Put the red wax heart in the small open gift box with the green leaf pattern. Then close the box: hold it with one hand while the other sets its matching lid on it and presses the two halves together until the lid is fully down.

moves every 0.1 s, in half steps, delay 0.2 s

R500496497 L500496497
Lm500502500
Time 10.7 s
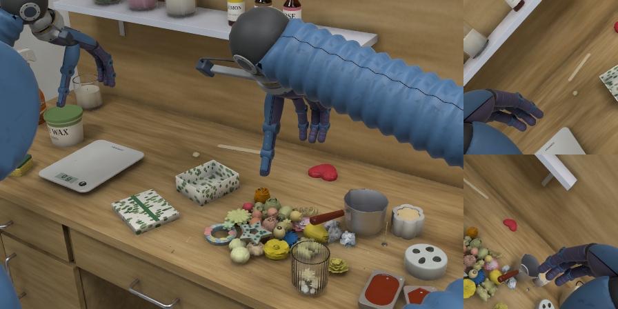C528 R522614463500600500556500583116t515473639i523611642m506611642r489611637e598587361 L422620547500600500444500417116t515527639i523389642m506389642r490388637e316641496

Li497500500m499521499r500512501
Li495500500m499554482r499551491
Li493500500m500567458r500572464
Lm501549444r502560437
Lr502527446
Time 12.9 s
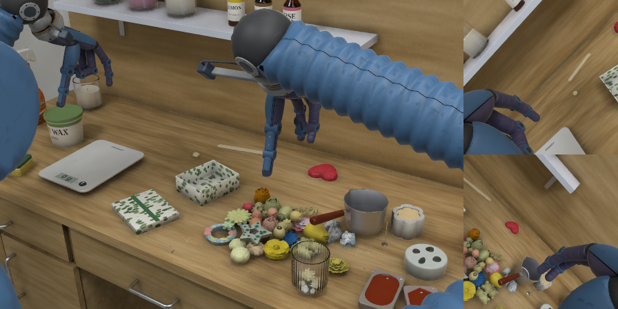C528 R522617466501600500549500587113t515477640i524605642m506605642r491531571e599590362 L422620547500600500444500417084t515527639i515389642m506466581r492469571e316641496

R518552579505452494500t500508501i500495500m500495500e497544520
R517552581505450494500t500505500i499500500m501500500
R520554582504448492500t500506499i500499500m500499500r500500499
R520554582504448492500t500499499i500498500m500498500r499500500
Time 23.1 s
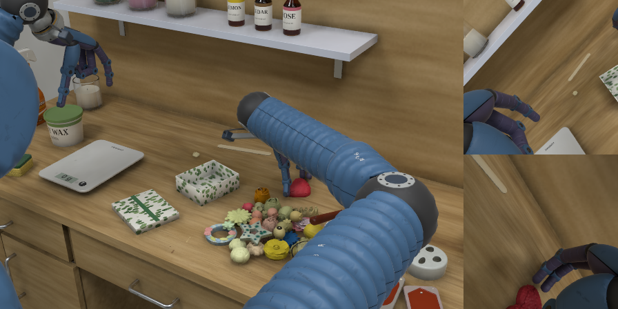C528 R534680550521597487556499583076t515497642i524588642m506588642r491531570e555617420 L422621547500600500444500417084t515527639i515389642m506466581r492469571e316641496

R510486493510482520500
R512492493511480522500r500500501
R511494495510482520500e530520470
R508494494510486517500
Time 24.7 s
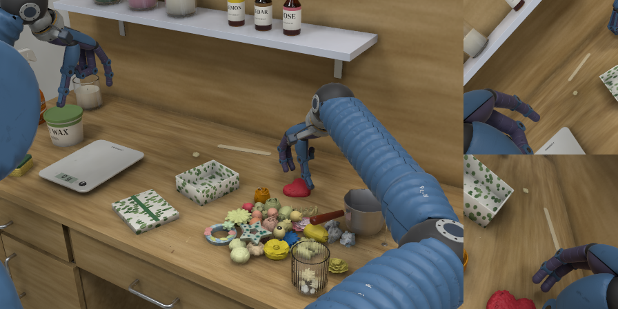C528 R536676549501600501445500583076t515497642i524588642m506588642r491531571e566629409 L422620547500600500444500417084t515527639i515389642m506466581r492469571e316641496

R499496498500442500500
R499494498500454500500
R499496496500470500500
R502496496
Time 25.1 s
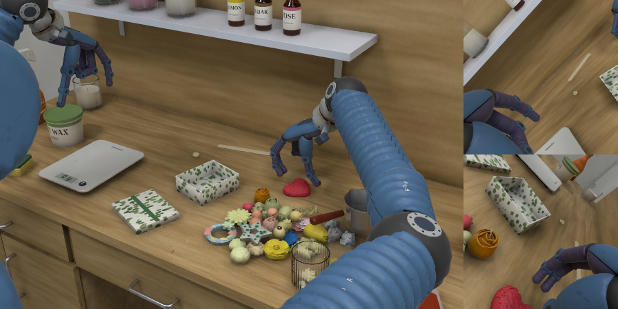C528 R536677550500600501415499553076t515497642i524588642m506588642r491531571e557630417 L422620547500600500444500417084t515527639i515389642m506466581r492469571e316641496

R502494496499498498500
hold
R500496497500500500500
hold
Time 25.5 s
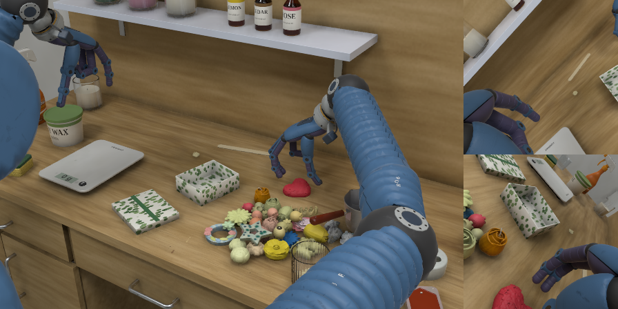C528 R536676549501600501412500548076t515497642i524588642m506588642r491531571e556629418 L422620547500600500444500417084t515527639i515389642m506466581r492469571e316641496

hold
hold
R500494497
R501492494
R501492494
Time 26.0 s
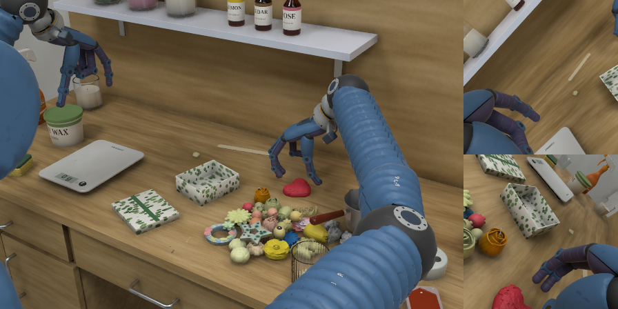C528 R536677550500600501412500548076t515497642i524588642m506588642r491531571e555629419 L422620547500600500444500417084t515527639i515389642m506466581r492469571e316641496

hold
hold
R500502493500506500500t500501500i500498500m501499500
R497510490498510501500t500502500i500499500
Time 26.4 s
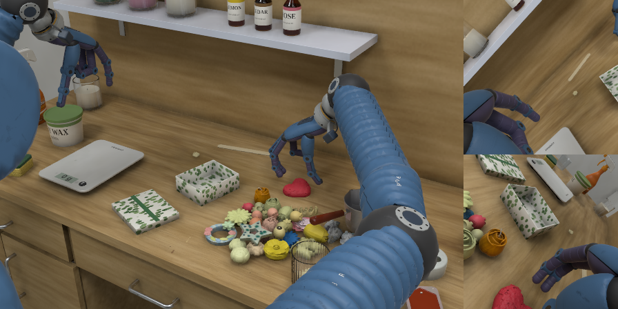C528 R536676549501600501412500548076t515497642i524588642m506588642r491531571e556629418 L422620547500600500444500417084t515527639i515389642m506466581r492469571e316641496

R498516491500508503500t500506501i500497500m500497499r500501498
R498516494501504502500t500499500m500497500r500500499
R501518494m500498500
R502518496t500497499r500500501
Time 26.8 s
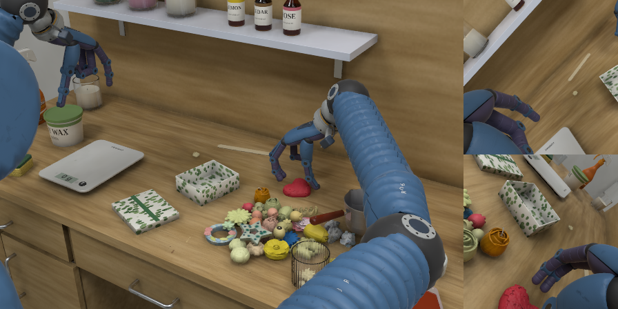C528 R536680548500600501415499552070t515501643i524585642m506586642r491532569e558632416 L422620547500600500444500417084t515527639i515389642m506466581r492469571e316641496

R500510497r500500501
hold
Rt500499500
Rt500502500i500498500m500498500
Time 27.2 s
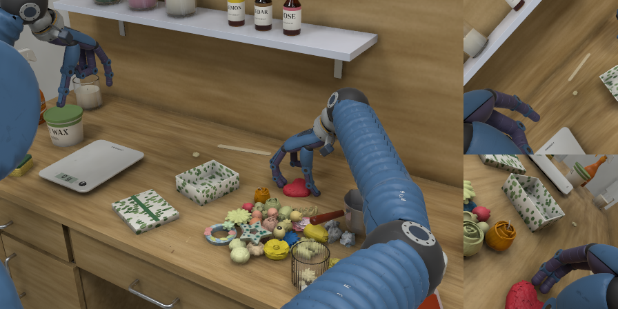C528 R536683548500600500415499553071t515499642i524585642m506585642r491531571e558634416 L422620547500600500444500417084t515527639i515389642m506466581r492469571e316641496

Rt500505501i500495500m500495500
Ri500495500
Rt500505501i500495500m500495500
Rt500505500i500495500m500495500
Rt500504500i500495500m500495500
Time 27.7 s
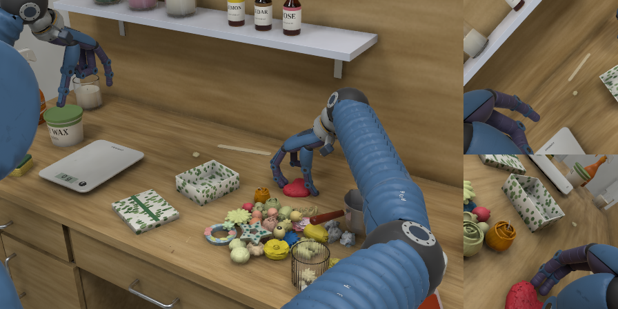C528 R536683548500600501415499553062t515503643i524580642m506580642r491531571e558634416 L422620547500600500444500417084t515527639i515389642m506466581r492469571e316641496

R500496497t500505500i500495500m500495500
Rt500499500i500501500m500495500
Rt500503501i500499500m500499500
Rt500507501i499496499m500498499r500500497
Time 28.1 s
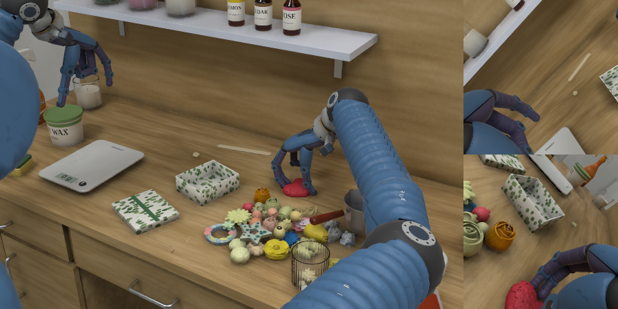C528 R536682548500600501415499553055t515506644i524577642m506575642r491531571e558634416 L422620547500600500444500417084t515527639i515389642m506466581r492469571e316641496

R499492496t500510502m500498499r500500496
R498476494t500509501m500497499e495486506
R496456491m500496499r500501496e501476504
R490446490500498500500i500495500r500501496
R477452489500494500500
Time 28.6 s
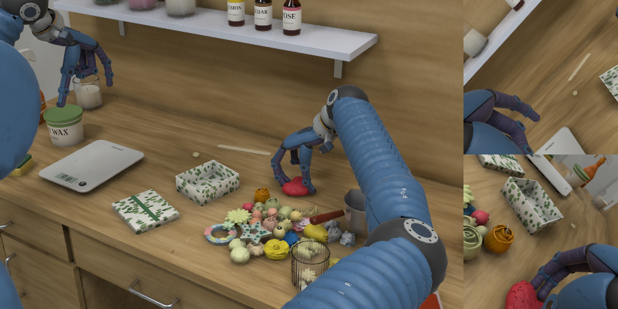C528 R536678547500600501415499553053t515508644i524577642m506575642r491532566e559631415 L422620547500600500444500417084t515527639i515389642m506466581r492469571e316641496

R451462494500484500500r500501497
R427472499500472500500
R411478501498464501500r500501497
R405478503498464501500r500501497e432486550
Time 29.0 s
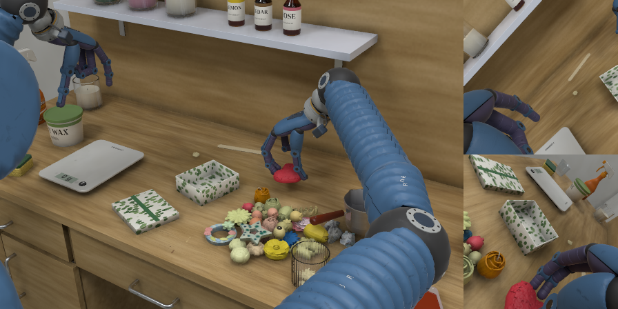C528 R526671547500600501409500542053t515508644i524577643m507575642r491533562e557628418 L422620547500600500444500417084t515527639i515389642m506466581r492469571e316641496

R402482505500462500500e425484553
R403488509500462500500r500502498e415476553
R399496512500462500500e407462556
R403496517500464500500e392456559
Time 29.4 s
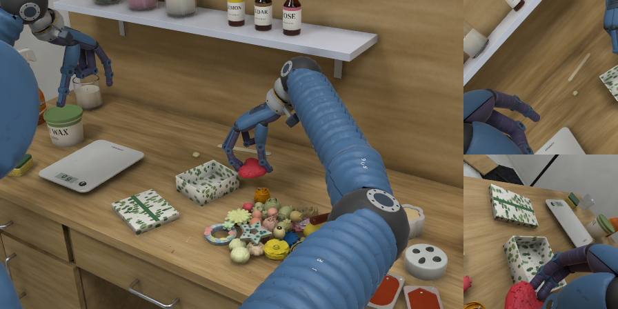C528 R505668548499600500401499515053t515508644i524577643m507575642r491535558e543625427 L422621547500600500444500417084t515527639i515389642m506466581r492469571e316641496

R419500515500470500500
R440500509500478500500
R470498502500488500500
R490496497
